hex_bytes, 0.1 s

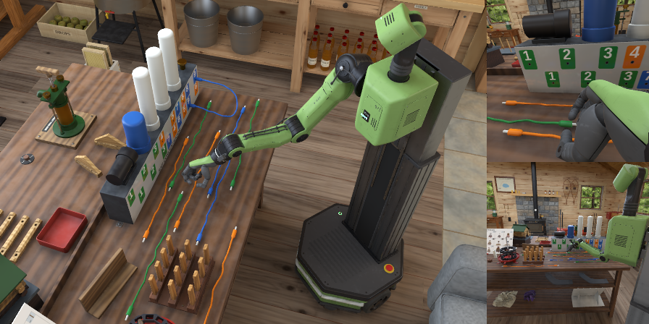R -185 1465 1116, -24 80 -55, -91 0 41, 10, tips 18 30 107, 18 64 107, 7 44 74, -10 40 66. Base. Camera 2345, 0 76 65, 100 0 0

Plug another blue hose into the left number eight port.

88578985C825815779E55800800800800800800800800800800800800800800800
